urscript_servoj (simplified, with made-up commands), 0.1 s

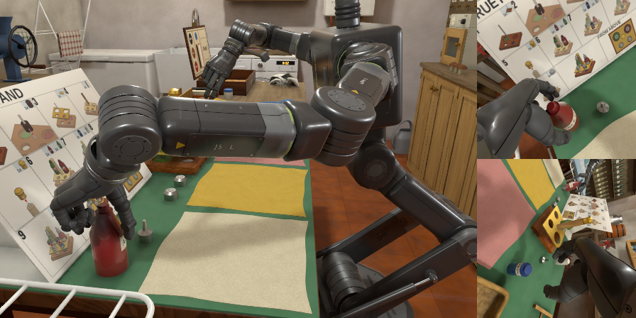R joints 110 65 -89 137 78 -54 -8, 418 -146 141, 46 -10 -88, 22 97 0, 53, tips 15 13 124, 24 81 125, 6 81 125, -10 40 66, -22 39 60. L joints 79 64 -53 48 102 -77 -38, 559 549 75, -7 -19 -98, -94 34 0, 70, tips 15 -4 124, 23 -89 125, 6 -89 125, -10 -40 66, -22 -39 59. Torso joints 193. Base. Camera 365 1066 385, -2 -93 -36, -100 3 0
right: servoj([1.9157, 1.1393, -1.5588, 2.3861, 1.3649, -0.9471, -0.1397])
right: rq_move(115)
right: set_thumb([0.015, 0.013, 0.124])
right: set_index([0.024, 0.081, 0.125])
right: set_middle([0.006, 0.081, 0.125])
right: set_ring([-0.010, 0.040, 0.066])
right: set_little([-0.022, 0.039, 0.060])
left: servoj([1.3842, 1.1206, -0.9197, 0.8354, 1.7825, -1.3421, -0.6559])
left: rq_move(69)
left: set_thumb([0.015, -0.004, 0.124])
left: set_index([0.023, -0.089, 0.125])
left: set_middle([0.006, -0.089, 0.125])
left: set_ring([-0.010, -0.040, 0.066])
left: set_little([-0.022, -0.039, 0.059])
set_torso([0.193])
set_base([0.000, 0.000, 0.0000])

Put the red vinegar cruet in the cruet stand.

right: set_middle([0.006, 0.080, 0.125])
right: set_little([-0.021, 0.039, 0.060])
left: servoj([1.3715, 1.1208, -0.9172, 0.8367, 1.7859, -1.3330, -0.6603])
left: rq_move(71)
left: set_thumb([0.015, -0.005, 0.124])
left: set_middle([0.007, -0.089, 0.125])
left: set_ring([-0.010, -0.040, 0.067])
left: set_little([-0.021, -0.039, 0.059])
